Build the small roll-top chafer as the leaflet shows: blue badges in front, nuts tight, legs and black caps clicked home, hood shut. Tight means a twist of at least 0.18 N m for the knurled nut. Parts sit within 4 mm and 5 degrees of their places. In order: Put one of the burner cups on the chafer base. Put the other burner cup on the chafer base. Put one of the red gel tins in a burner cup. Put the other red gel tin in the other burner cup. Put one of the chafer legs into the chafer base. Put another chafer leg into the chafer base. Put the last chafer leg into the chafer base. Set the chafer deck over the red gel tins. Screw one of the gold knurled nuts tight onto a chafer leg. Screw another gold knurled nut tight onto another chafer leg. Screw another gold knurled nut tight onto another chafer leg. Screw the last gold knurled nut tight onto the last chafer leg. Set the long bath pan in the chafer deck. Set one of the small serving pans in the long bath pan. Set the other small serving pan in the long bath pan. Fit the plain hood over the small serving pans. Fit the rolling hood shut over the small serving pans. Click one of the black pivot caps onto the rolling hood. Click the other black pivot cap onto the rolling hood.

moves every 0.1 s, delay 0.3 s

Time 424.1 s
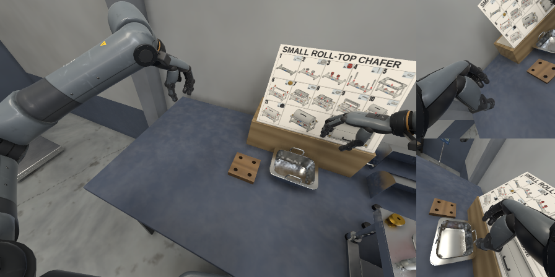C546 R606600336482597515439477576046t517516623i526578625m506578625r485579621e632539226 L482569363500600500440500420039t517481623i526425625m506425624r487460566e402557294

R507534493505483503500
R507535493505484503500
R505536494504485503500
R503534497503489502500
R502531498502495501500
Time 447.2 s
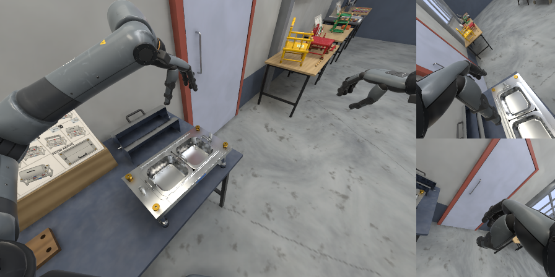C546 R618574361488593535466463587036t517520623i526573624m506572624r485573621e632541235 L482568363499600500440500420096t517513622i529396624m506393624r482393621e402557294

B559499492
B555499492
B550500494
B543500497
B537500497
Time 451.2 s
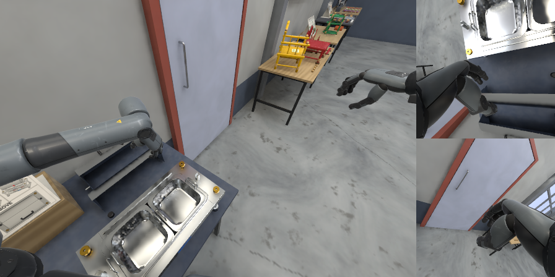C546 R618574362488593535466463587036t517520623i526573624m506572624r485573621e632541235 L437629353438575524423436502062t517492624i527414625m506414625r484415621e391565280

L478531493498515511500t500496500
L478531493499515511500i500502500m500501500r500505500
L478532493499514511500t501487498i500507499m500503499
L480532493499513509500t500497500i500504500m500504500r500502500
L486532495499509506500t500496500i500504500m500503500
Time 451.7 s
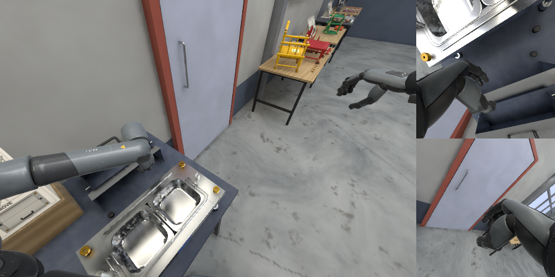C546 R618574361488593535466463587036t517520623i526573624m506572624r485573621e632541235 L423648350433561542444421525050t517486624i527420625m506420625r485422621e390570275

L492529498500505504500t500490499i499507500m500505500r500501500
L497519499t500502500i500499500m500501500
L500508499
L501502500i500496500
hold
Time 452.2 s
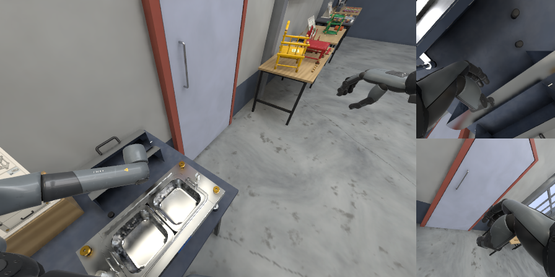C546 R618574361489593535466463587036t517520623i526573624m506572624r485573621e632541235 L417663348433554551457416533032t517475623i526428624m506425624r485424621e391576274

hold
hold
L492502508500499500500
L485504515t500499500r500501500
L483505515500499500500i500501500m500501500
L484505513i500499500m500499500
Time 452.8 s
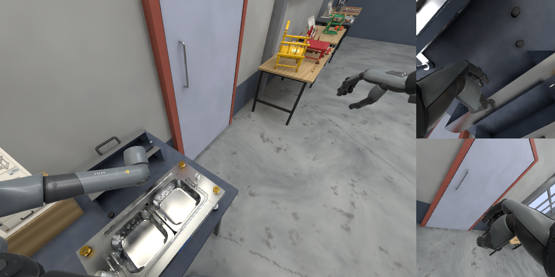C546 R618574362488593535466463587036t517520623i526573624m506572624r485573621e632541235 L415664349433554551457416533042t517483623i526424624m506424624r485424621e391577275

L484504512t500496500i500502500m500501500
L485504511t500499500i500501500r500501500
L485504511t500496500i500502500
L486503511500500500500t499501500m500501500
L491502506
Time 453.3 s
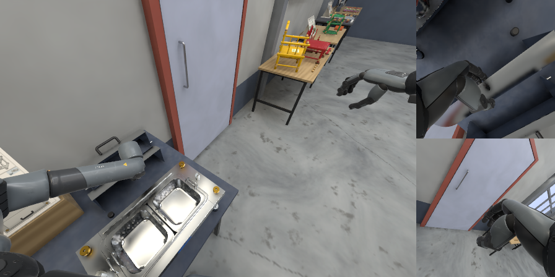C546 R618574361488593535466463587036t517520623i526573624m506572624r485573621e632541235 L406667357433554550456416532038t517480623i526425624m506425624r485425621e393578276

hold
hold
Lt500498500i500502500m500502500r500503500
L500499500t500496500i500504500m500505500r500505500
Li500504500r500505500
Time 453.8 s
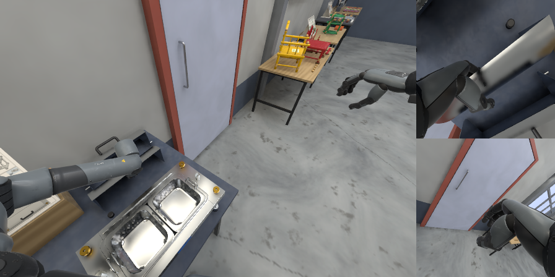C546 R618574361488593535466463587036t517520623i526573624m506572624r485573621e632541235 L402668360433554550456416532038t516481623i526426624m506426624r485425621e394578277

Lt500496500i500504500m500505500r500505500
Li500504500m500505500r500505500
Lt500497500i500504500m500505500r500505500
Lt500497500i500504500m500505500r500505500
Lt500496500i500504500m500505500r500505500
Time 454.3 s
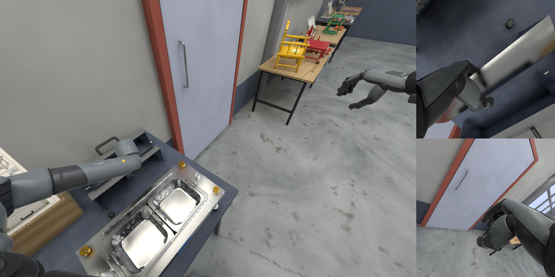C546 R618574361488593535466463587036t517520623i526573624m506572624r485573621e632541235 L402668360433554550456416532028t517476623i525431624m506432624r486432621e394578277

Lt500496500i500504500m500505500r500505500
Lt500496500i500504500m500505500r500505500
Lt500496500i500504500m500505500r500505500
Lt500496500i500504500m500505500r500505500
Lt500496500i500505500m500499500r500501500
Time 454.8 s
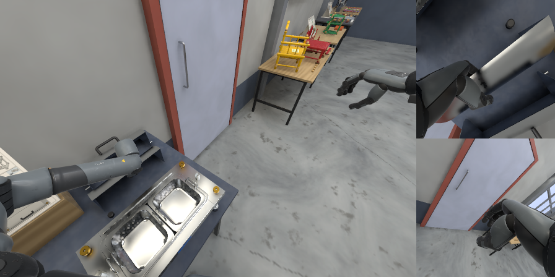C546 R618574361488593535466463587036t517520623i526573624m506572624r485573621e632541235 L402668360433554550456416532015t517471623i525438625m506440625r486441621e394578277

Lt500496500i500505500m500499499
Lt500496500i500505500
Lt500496500i500500499
Lt500496500i500499499
Lt500496500
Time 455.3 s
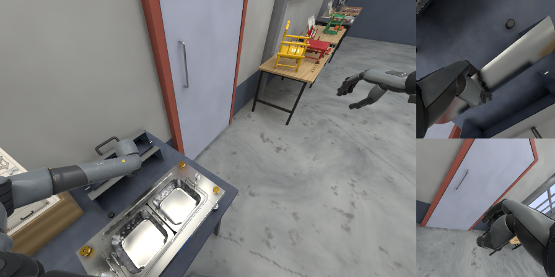C546 R618574361488593535466463587036t517520623i526573624m506572624r485573621e632541235 L403668360433554550456416532006t517465623i524443625m506441624r487443621e394578277

Lt500496500
Lt500500499r500501500
Lt501490496i500506498m500502499r500502499
Lt503480491i499512495m500506497r500504498
Lt504474488i499516494m500508497r500505498
Li499515494
Lm500506498
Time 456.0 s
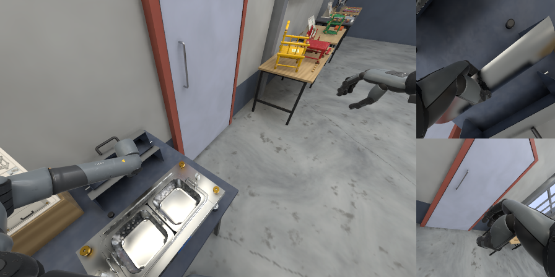C546 R618574361488593535466463587036t517520623i526573624m506572624r485573621e632541235 L402668360433554550456416532000t517458622i524443624m506443623r487443621e394578277

hold
Lt504476488
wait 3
L501501500
hold
hold
R492495492495504499500 L501487500e496490501
R484491484490508498500 L502474500
R480487480488510498500 L507464501500501500500
R478487477487510498500 L516460499500502500500
R479487478488510498500 L527461500500503500500
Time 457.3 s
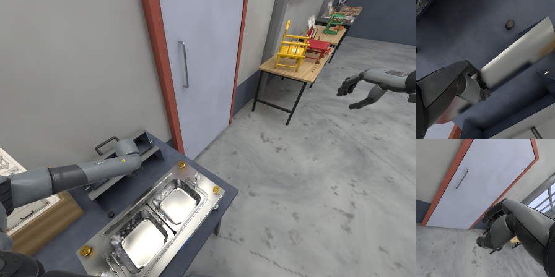C546 R616572359491595531470468590036t517520623i526573624m506573624r485573621e631538233 L403665359433555550456416533000t517457622i524443624m506443624r487444621e392574277

R481488479488510498500 L536463502499504499500
R482489481487509499500 L540464503499504499500
R483490483488508499500 L541463503499505499500t504478489m500506496
R489494489493505499500 L540464502499505499500
L539464501499505499500
